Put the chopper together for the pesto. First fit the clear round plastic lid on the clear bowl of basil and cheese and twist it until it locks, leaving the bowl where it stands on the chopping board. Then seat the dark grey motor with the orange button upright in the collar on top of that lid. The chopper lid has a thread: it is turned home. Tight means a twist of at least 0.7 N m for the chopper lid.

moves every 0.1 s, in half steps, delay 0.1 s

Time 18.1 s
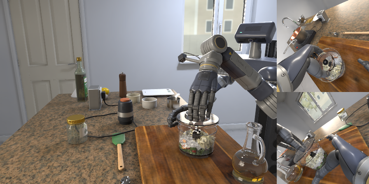C514 R550576435501521402400500499096t515464607i521629607m504631608r487631604l469624584e593589558 L548560414501600500551500586072t514495625i522408626m504408625r488413622l473412609e622558433

R502496504 L502498504
R503494505 L501496506
R503494505498500501500
hold
hold
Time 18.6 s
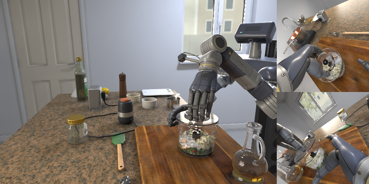C514 R551575436501521402400500499096t515464607i521629607m504631608r487631604l469624584e593589559 L548560415501600500551500586072t514495625i522408626m504408625r488413622l473412609e622558433

R501504490 L503506501
R504510477500502500500 L504512500
R506512469 L504516500501500502500
R504512466500502500500 L505516502
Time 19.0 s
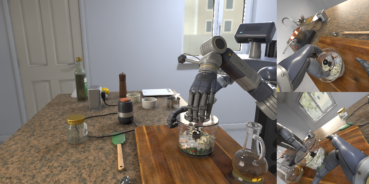C514 R551577432500521402400500500096t515464607i521629607m504631608r487631604l469624584e596587554 L548562415501600500551500586072t514495625i522408626m504408625r488413622l473412609e622560433

R502510467 L504516503
R503506469500502500500 L502514504t503461493i498525499
R503504473 L502514504
R504502477 L502512504
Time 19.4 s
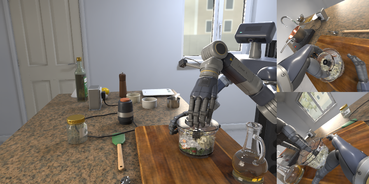C514 R551580424499521402400500501096t515464607i521629607m504631608r487631604l469624584e603581546 L548566415500600500551500586072t515495625i521408626m504408625r488413622l473412609e623563432

R502500483 L501508502
R501498490 L501506502
R504498498
hold
